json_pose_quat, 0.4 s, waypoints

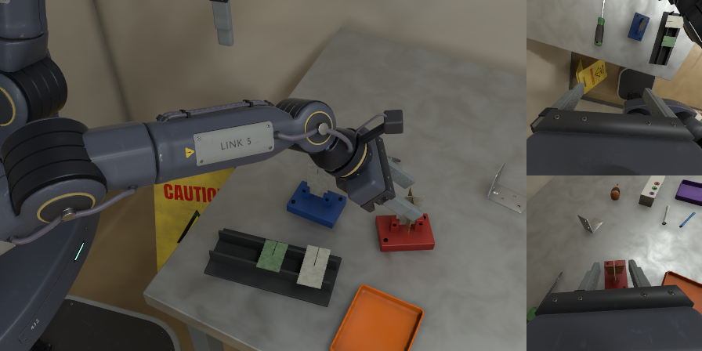R 685 217 962, 68 21 -70, 32 -95 2, 52. L 399 325 1167, 0 0 -100, 0 -100 0, 110. Camera 670 -367 1663, -22 61 -76, 96 29 -4
{"right": {"position": [0.685, 0.217, 0.962], "rotation": [0.054, -0.910, -0.152, -0.383], "gripper": 0.052}, "left": {"position": [0.399, 0.325, 1.167], "rotation": [0.001, 1.000, 0.000, -0.001], "gripper": 0.110}}

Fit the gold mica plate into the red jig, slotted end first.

{"right": {"position": [0.675, 0.214, 0.986], "rotation": [0.054, -0.909, -0.152, -0.384], "gripper": 0.070}, "left": {"rotation": [0.000, 1.000, 0.000, 0.000]}}
